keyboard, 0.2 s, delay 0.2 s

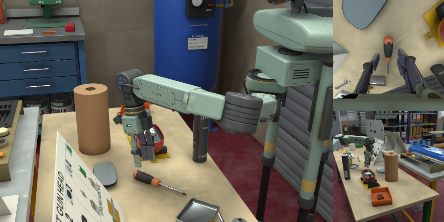R -70 607 1044, 14 98 -16, 51 6 86, 46. Base. Camera 690, 0 39 92, 100 -1 0

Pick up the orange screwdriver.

> f2 s1
